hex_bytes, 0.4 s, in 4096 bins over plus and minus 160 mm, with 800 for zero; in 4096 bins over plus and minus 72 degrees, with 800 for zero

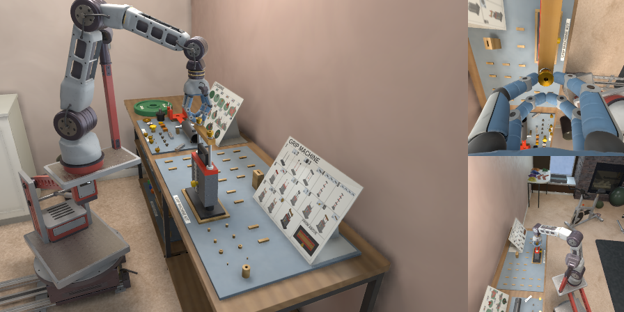R -126 439 1217, 0 100 0, -88 0 -48, 19, tips 18 -18 147, 18 18 146, -18 6 142, -18 -6 143. Base. Camera 798, 2 44 90, 100 -4 0

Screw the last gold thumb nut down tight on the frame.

7FF7D4801802800984F70800800800800800800800800800800800800800800800
